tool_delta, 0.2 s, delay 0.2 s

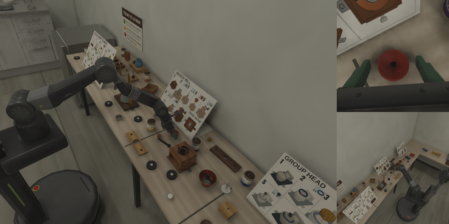R 103 957 950, 43 90 8, 19 0 -98, 84. Base. Camera 982, 4 64 77, 100 -7 0

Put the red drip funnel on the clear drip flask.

R498500504500500500500 B500500500
